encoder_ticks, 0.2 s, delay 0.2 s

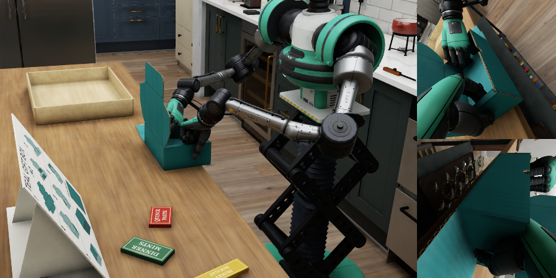R joints 19 42 -34 109 52 -37 -75, 523 -114 871, 77 0 -64, -1 100 -1, 0, tips 16 40 124, 22 52 126, 5 51 124, -12 50 120, -27 50 109. L joints 39 43 -44 107 70 -67 -48, 465 98 892, 23 4 -97, -7 100 2, 3, tips 15 -41 124, 23 -59 124, 7 -60 124, -10 -43 57, -22 -41 52. Torso joints 294. Base. Camera 930 1478 1552, -32 -87 -39, -94 34 2
2260,2526,1663,3290,2644,1632,1193,0,16,40,124,22,52,126,5,51,124,-12,50,120,-27,50,109,2493,2535,1549,3263,2850,1286,1500,3,15,-41,124,23,-59,124,7,-60,124,-10,-43,57,-22,-41,52,294,0,0,2048

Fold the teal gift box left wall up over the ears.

2253,2526,1655,3277,2651,1656,1170,0,20,72,107,19,31,116,5,45,120,-12,48,120,-27,50,108,2439,2552,1597,3248,2943,1351,1424,0,19,-71,108,21,-47,119,5,-46,117,-10,-43,56,-21,-42,51,293,0,0,2048
